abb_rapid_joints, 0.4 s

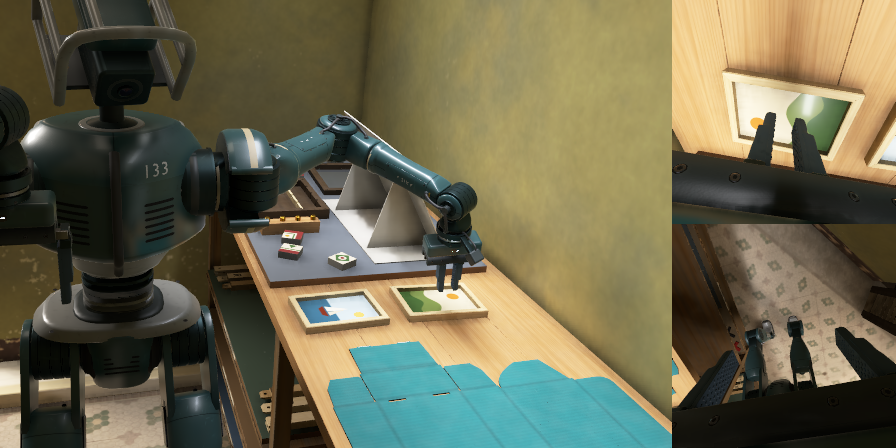R joints 117 35 -86 102 -64 104 -109, 398 -125 1175, 0 0 -100, 0 -100 0, 110. L joints 86 139 -99 105 -103 83 -41, 24 659 931, -18 15 -97, -17 -98 -12, 20. Torso joints 407. Base. Camera 1178 -13 1590, -87 31 -38, 30 95 8
T_ROB_R: MoveAbsJ [117.1,35.3,-86.3,102.1,-63.7,103.6,-109.2], vmax, fine, tool0;
T_ROB_R: g_MoveTo 110.0;
T_ROB_L: MoveAbsJ [86.4,138.9,-98.7,105.0,-103.2,82.8,-40.9], vmax, fine, tool0;
T_ROB_L: g_MoveTo 19.9;
Set_torso [407.4];
Set_base [0.0,0.0,0.0];

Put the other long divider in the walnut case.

T_ROB_R: MoveAbsJ [116.7,35.5,-86.5,102.5,-64.1,103.2,-109.1], vmax, fine, tool0;
T_ROB_L: MoveAbsJ [87.4,137.4,-100.6,86.3,-104.9,79.8,-51.4], vmax, fine, tool0;
Set_torso [411.4];
Set_base [-0.2,0.0,0.0];
